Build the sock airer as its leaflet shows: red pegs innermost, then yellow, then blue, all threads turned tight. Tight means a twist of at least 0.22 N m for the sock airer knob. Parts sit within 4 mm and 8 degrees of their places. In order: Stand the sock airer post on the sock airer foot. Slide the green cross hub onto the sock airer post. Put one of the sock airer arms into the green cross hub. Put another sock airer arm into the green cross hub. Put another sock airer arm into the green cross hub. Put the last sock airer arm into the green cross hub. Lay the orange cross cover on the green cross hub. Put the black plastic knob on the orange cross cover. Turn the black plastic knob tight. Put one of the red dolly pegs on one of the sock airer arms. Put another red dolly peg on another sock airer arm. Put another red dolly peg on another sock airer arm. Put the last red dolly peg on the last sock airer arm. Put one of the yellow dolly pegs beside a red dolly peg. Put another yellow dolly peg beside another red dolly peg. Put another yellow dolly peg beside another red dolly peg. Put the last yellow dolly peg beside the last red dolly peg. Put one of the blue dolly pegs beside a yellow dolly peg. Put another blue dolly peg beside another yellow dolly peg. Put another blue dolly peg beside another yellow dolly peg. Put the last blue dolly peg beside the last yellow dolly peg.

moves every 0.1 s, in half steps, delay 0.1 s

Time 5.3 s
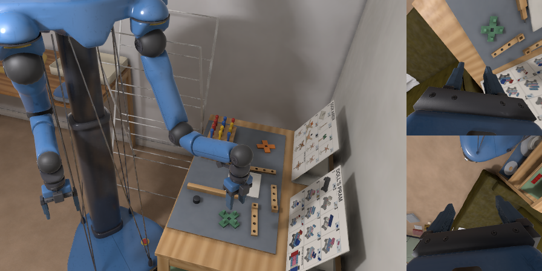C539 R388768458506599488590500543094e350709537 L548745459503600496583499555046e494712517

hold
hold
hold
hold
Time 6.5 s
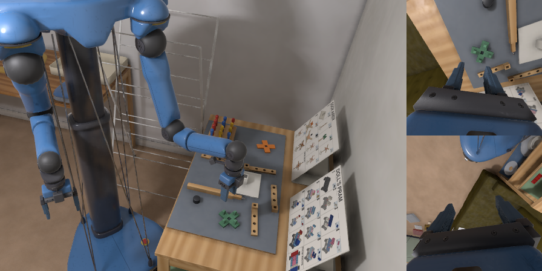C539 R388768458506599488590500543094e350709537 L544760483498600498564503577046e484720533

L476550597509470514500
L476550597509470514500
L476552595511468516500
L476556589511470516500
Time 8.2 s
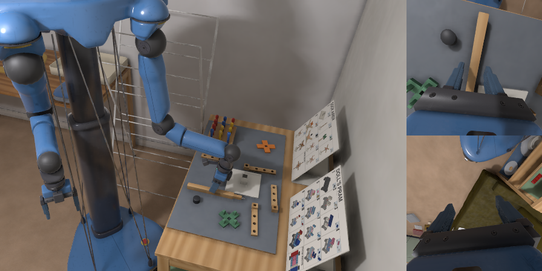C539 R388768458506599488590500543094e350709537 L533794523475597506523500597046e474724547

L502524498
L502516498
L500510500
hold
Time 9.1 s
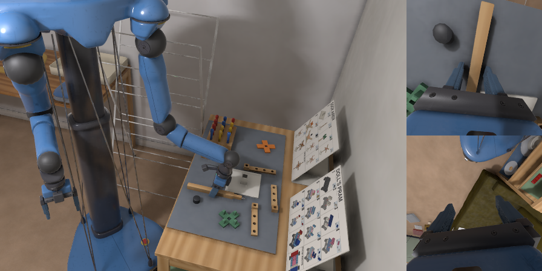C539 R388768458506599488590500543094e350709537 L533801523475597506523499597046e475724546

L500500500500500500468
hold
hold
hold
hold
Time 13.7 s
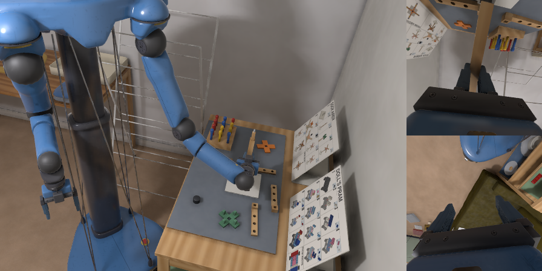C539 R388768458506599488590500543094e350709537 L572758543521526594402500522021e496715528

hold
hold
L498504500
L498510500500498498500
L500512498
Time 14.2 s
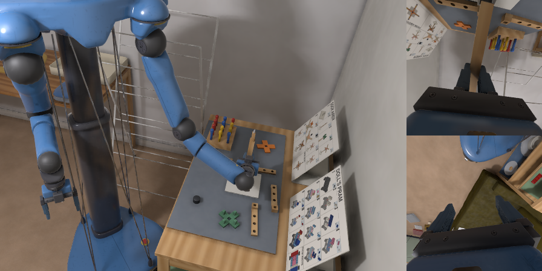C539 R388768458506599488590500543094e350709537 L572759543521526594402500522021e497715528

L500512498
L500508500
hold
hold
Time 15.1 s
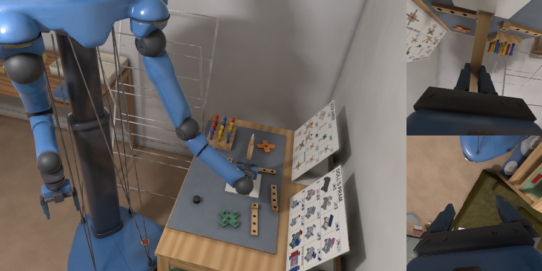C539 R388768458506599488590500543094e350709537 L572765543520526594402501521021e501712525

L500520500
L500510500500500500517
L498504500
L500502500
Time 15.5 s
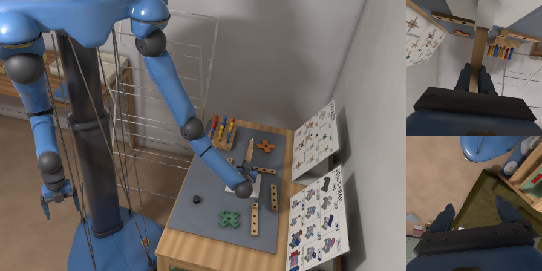C539 R388768458506599488590500543094e350709537 L572770543520526594402500521021e505709523

hold
hold
L498500500
hold
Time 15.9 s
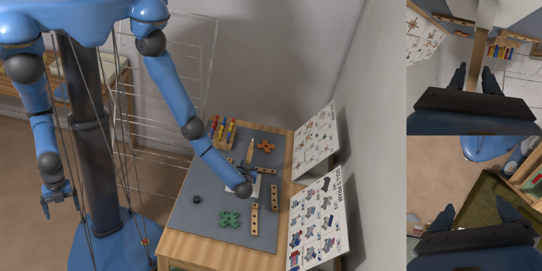C539 R388768458506599488590500543094e350709537 L572771542520526594402501521038e506709522

hold
hold
L495494478
L490488454
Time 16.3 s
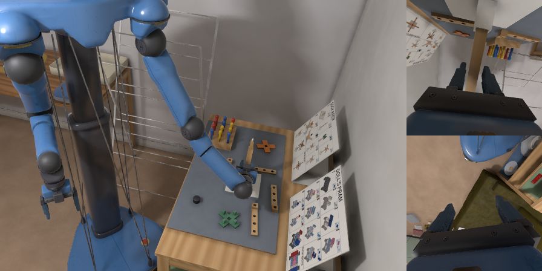C539 R388768458506599488590500543094e350709537 L572771542520526594402500521038e505709523

L485484433496504502500
L481482417492506504500
L476490413486512509500
L477498419480516511540
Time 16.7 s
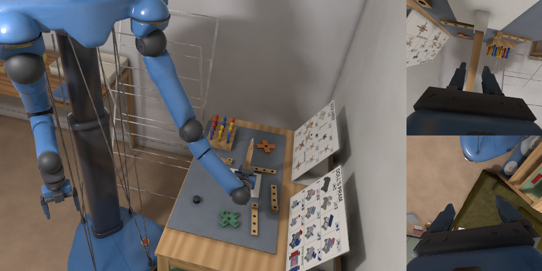C539 R388768458506599488590500543094e350709537 L568768529522529593403500524038e503708517

L475504433477520513540
L478508443475520515540
L480512449475520515540
L482514451475520513540
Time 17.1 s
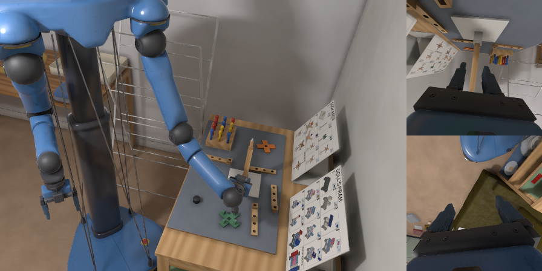C539 R388768458506599488590500543094e350709537 L563768513531547583407495537042e493713518

L480516451475520513538
L480518453477520515500
L480520455477522515500
L480522457475520515500
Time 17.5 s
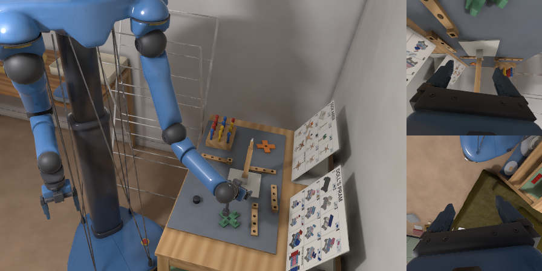C539 R388768458506599488590500543094e350709537 L559772502537565567415494552094e487717522

L480526457475520515500
L480532459475520513500
L480540463477518513500
L485544467480516511500
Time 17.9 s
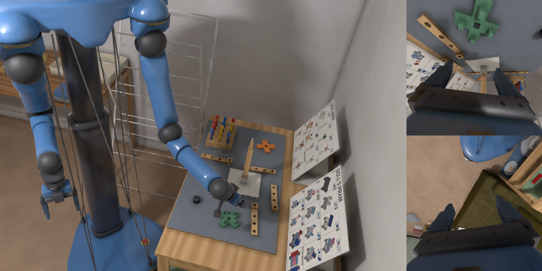C539 R388768458506599488590500543094e350709537 L554778492538580547425497566094e482719526

L489544476486512507500
L493542486492506504500
L498532494496502502500
L500520498
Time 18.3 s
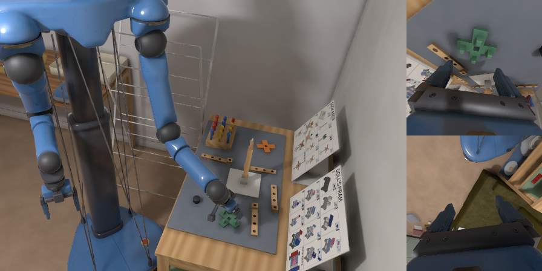C539 R388768458506599488590500543094e350709537 L552787487537586535431500573094e481720527

L500510500
hold
hold
L500518502
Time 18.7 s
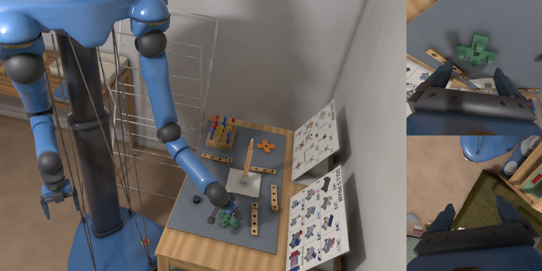C539 R388768458506599488590500543094e350709537 L552790486537586534431500573094e482719527

L500534502500500502500
L500532502
L500524500
L500516500
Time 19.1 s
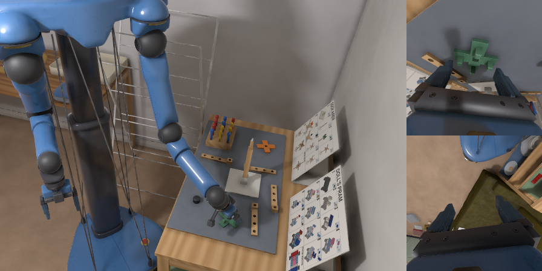C539 R388768458506599488590500543094e350709537 L552795487536587534431500573094e483719525

L500510500
hold
hold
L500500500500502500460
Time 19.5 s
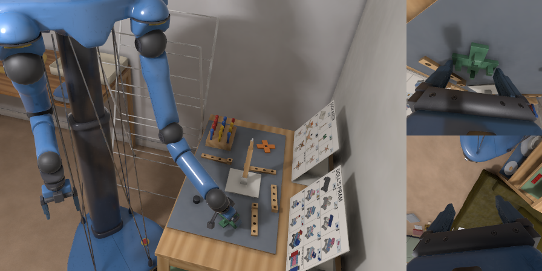C539 R388768458506599488590500543094e350709537 L552798487536587534431500573094e484718525

L500500500500502500460
L500500500500500500460
hold
L500500498500500500460
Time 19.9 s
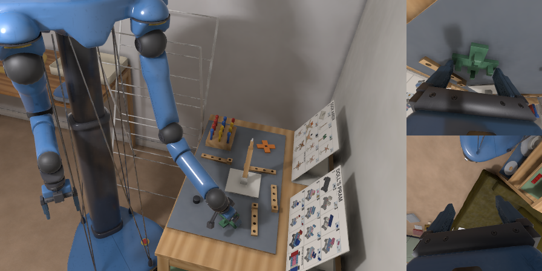C539 R388768458506599488590500543094e350709537 L552798487536587534432500573085e483718525

L500500500500500500490
L500500500500500500490
L500500500500500500490
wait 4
L500474502
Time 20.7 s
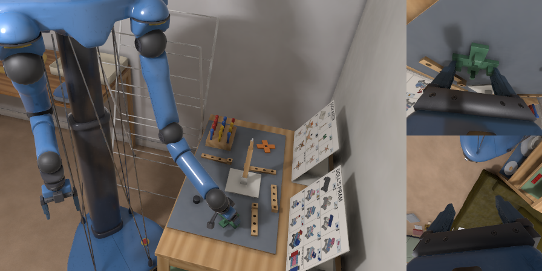C539 R388768458506599488590500543094e350709537 L552798487536587534432500573079e484718524

L500446504500502500500
L504422512500506500500
L509408526500512500500
L516402537502518500500
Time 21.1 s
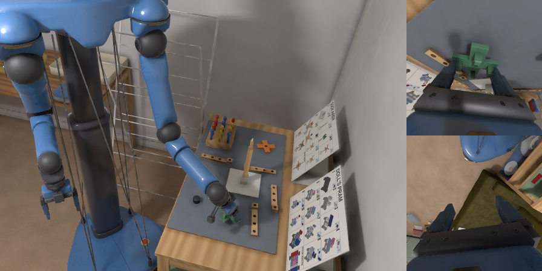C539 R388768458506599488590500543094e350709537 L552788488537587533434500575079e481720529

L520402545502522500500
L522406551502524500500
L522408555502528500500
L524410559502530500500
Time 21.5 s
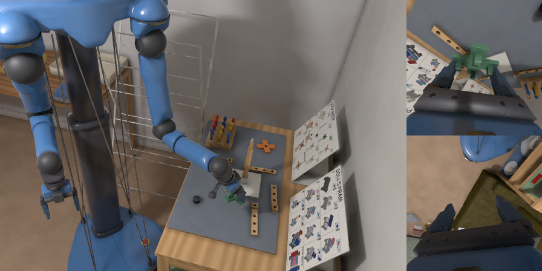C539 R388768458506599488590500543094e350709537 L556767497541587526446500584079e475723538

L525412561500530500500
L525414561500530500500
L525414561502530498500
L525416561502532498500
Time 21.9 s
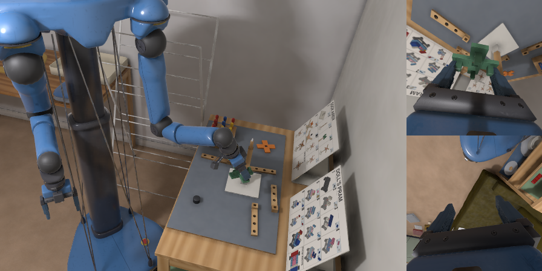C539 R388768458506599488590500543094e350709537 L561747510546587516468500595079e472724544

L523418563502532500500
L523420565502532500500
L525424567500534500500
L527434569500534500500
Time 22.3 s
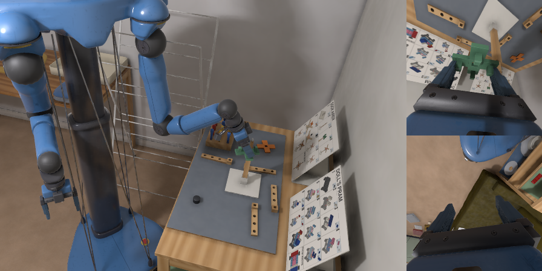C539 R388768458506599488590500543094e350709537 L566729524549587504492500600079e476723545

L527450569500534500500
L522482557500528500500
L516512543500520500500
L509528524502512498500
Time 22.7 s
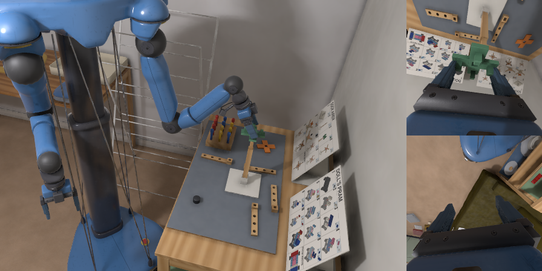C539 R388768458506599488590500543094e350709537 L571719537549587492514501599079e484722549

L502530506
L498524500500500500500
L498514498
L500508500
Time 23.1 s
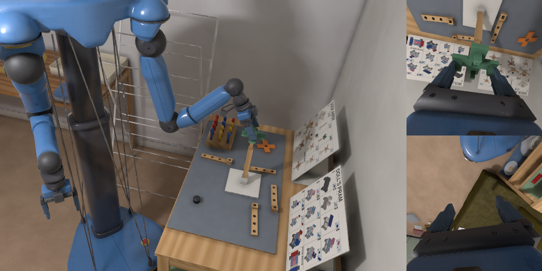C539 R388768458506599488590500543094e350709537 L573725541549587489522500598079e481723550

L500506500
hold
L500500500
hold
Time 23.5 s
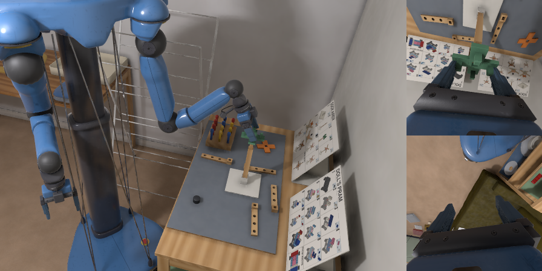C539 R388768458506599488590500543094e350709537 L573726541549587489522500598079e480723550

hold
L500508500
L500518500502502500500
L500520500
L502518500
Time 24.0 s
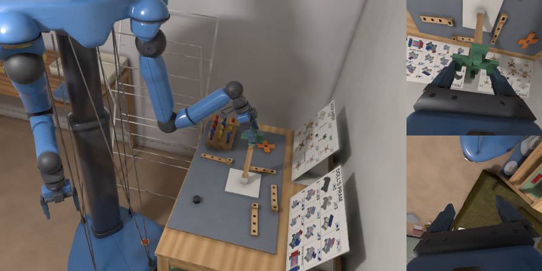C539 R388768458506599488590500543094e350709537 L573728541549587489522500598079e479723550

L500516500
L500514500
hold
L500502500
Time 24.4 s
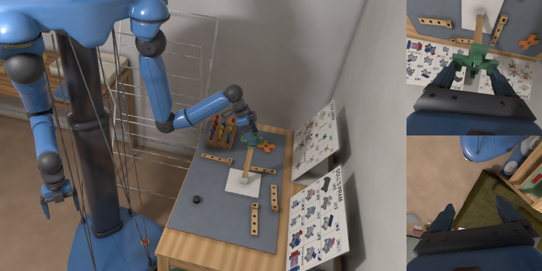C539 R388768458506599488590500543094e350709537 L573732541549587489522499597079e477723550

hold
hold
L500516500
L500534500
L498536500
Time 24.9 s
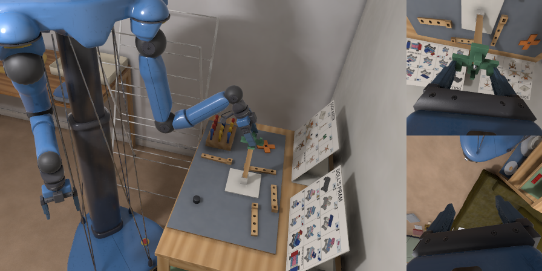C539 R388768458506599488590500543094e350709537 L573734541549587489522499597079e476724550

L498530502
L500518502
L500510500500500500513
hold
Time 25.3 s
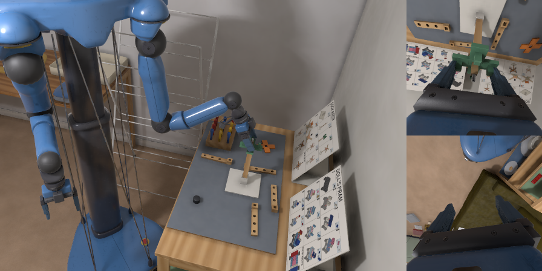C539 R388768458506599488590500543094e350709537 L573740541549587489522499597079e472724550

L500502500
hold
hold
hold
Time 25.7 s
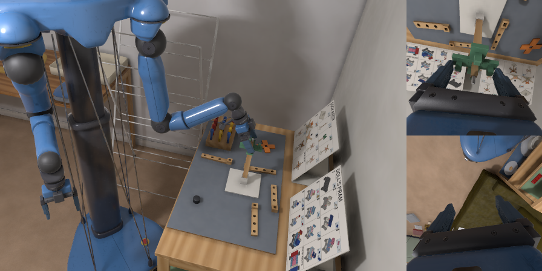C539 R388768458506599488590500543094e350709537 L573741541549587489522499597092e472724550

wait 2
L500474500
L504450504498500500500
L525442527496498500500
L546448552494494498500
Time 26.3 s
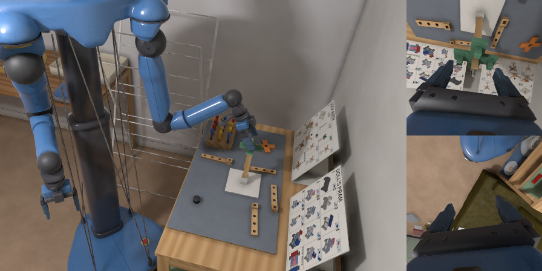C539 R388768458506599488590500543094e350709537 L573738541549587489522500597092e475724550

L553478574492494498500
L550514588494496498460
L536544589496496500460
L521564583498496500460
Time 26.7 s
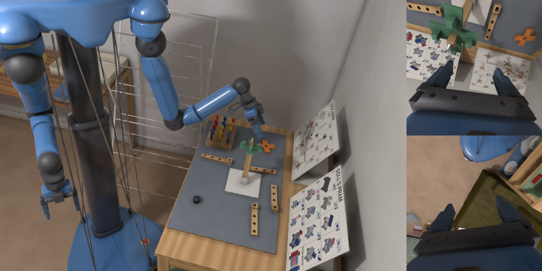C539 R388768458506599488590500543094e350709537 L584731556550586486519505598092e486721554

L507580568
L496594550
L485604531504500500467
L478608511
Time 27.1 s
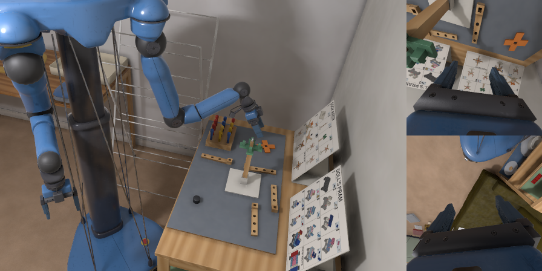C539 R388768458506599488590500543094e350709537 L587748572550585486517506598067e484722557

L476608493504500500500
L475604481506498500500
L477596475506498502500
L481588475
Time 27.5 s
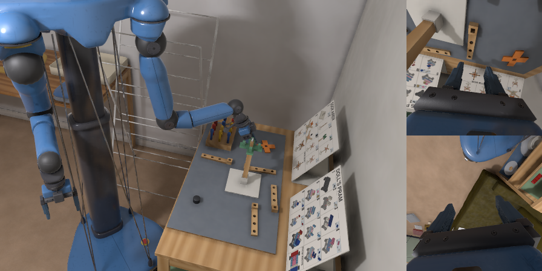C539 R388768458506599488590500543094e350709537 L582771571550586489517503598048e476723555

L489568480504500500500
L492550488
L496534494
L498522498
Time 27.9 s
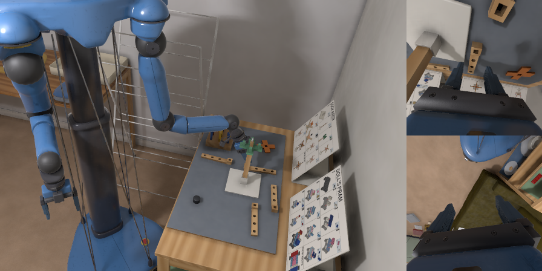C539 R388768458506599488590500543094e350709537 L579787567549586491517500599048e473724553

L500508500
L500502500
hold
hold
L500516500500498500500
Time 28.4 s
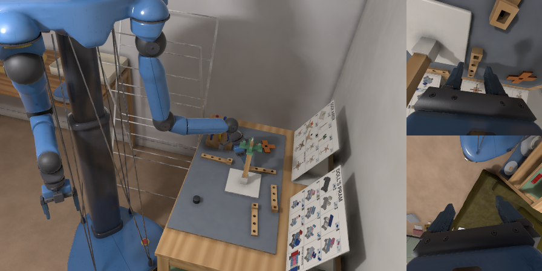C539 R388768458506599488590500543094e350709537 L579790567549586491517500599048e474724553

L500532500
L500532500
L500522502
L500514502
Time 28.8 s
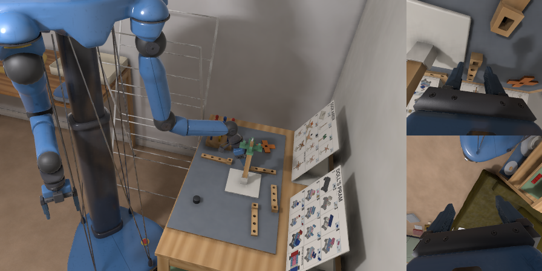C539 R388768458506599488590500543094e350709537 L579795567549586492516500599048e475724554

L500510500
hold
hold
L500500500500500500460
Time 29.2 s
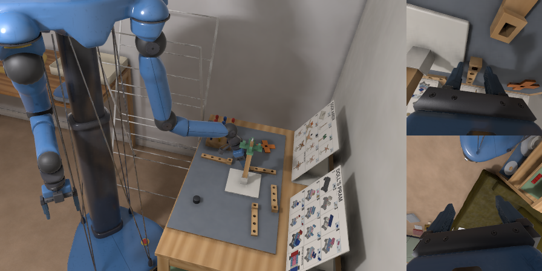C539 R388768458506599488590500543094e350709537 L579798567550586492516500599048e476724554

L500500500500500500460
L502500500500500500460
hold
L500500500500500500466
hold
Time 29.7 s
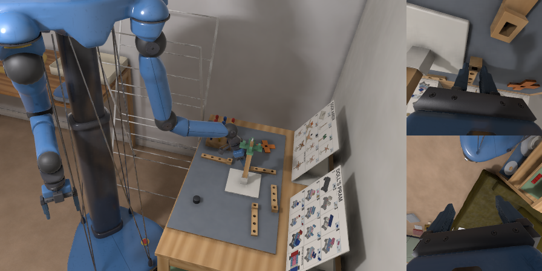C539 R388768458506599488590500543094e350709537 L579798567549586492516500599026e476724554

hold
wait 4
L498476500
L498448502
L496422508500502498500
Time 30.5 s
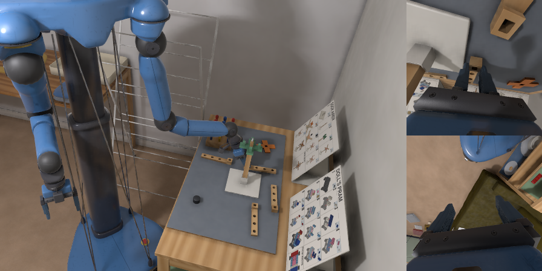C539 R388768458506599488590500543094e350709537 L579794567550586492516500599025e475724554

L493408514498504498500
L493398516496504498500
L497394514496506496500
L502394506
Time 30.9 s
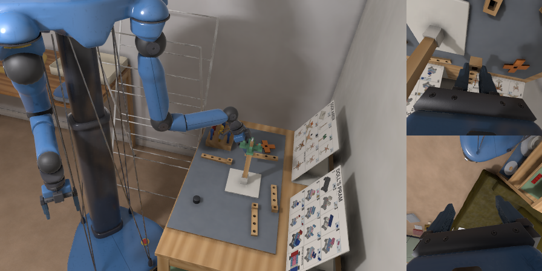C539 R388768458506599488590500543094e350709537 L578774570551585489518502598025e471724553

L506394498500504498500
L511396488
L517396479502502500500
L519400469
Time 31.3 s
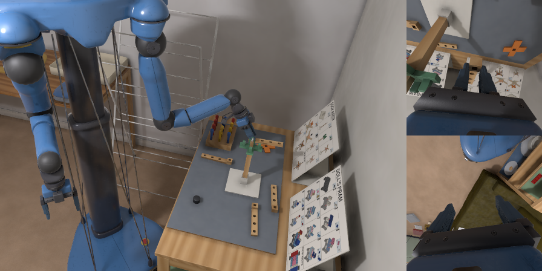C539 R388768458506599488590500543094e350709537 L579751569552585488521501598025e474724554

L518404459
L516410447502500500500
L511420435502500502500
L505442422502500504500
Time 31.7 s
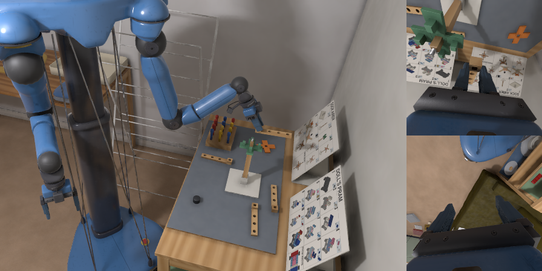C539 R388768458506599487590500543094e350709537 L583730559551585489521500598025e484722555

L500464414
L495494424500502502500
L492518444
L493530468500500502500
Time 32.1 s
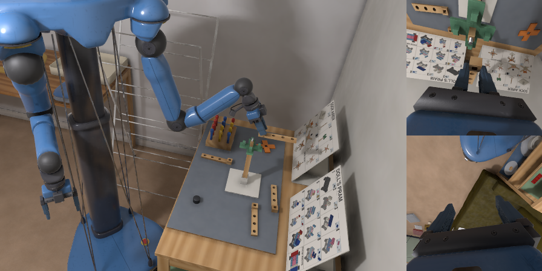C539 R388768458506599488590500543094e350709537 L582725542549586490522499598025e489721550

L496530488
L500522498
L500516500
L500510500
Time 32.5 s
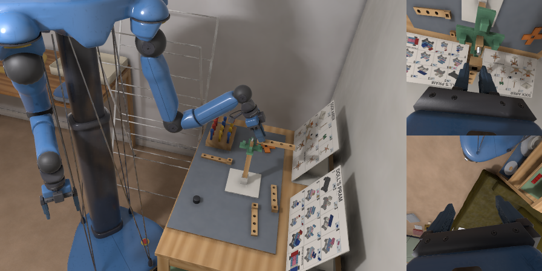C539 R388768458506599488590500543094e350709537 L582731539549587490521499598025e485722549

L500506500
hold
hold
hold
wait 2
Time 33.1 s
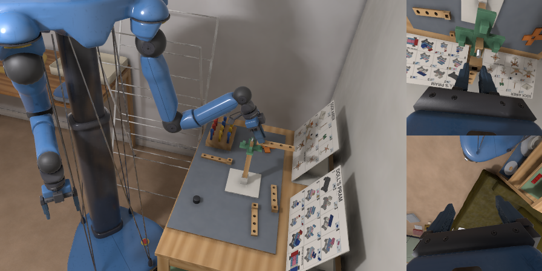C539 R388768458506599488590500543094e350709537 L582732539549587490521499598025e485722549

L500502500498502500500
L500506500496502498500
L500510502
L500510502
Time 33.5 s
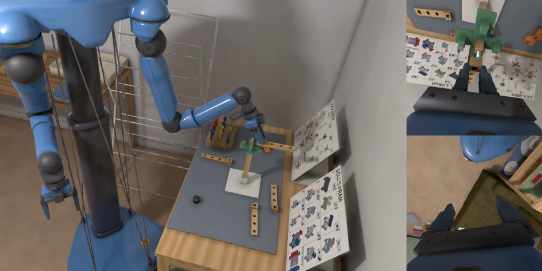C539 R388768458506599488590500543094e350709537 L582733539549586488522501597025e484722550

L498512500
L500512500
L500510500
L500510500
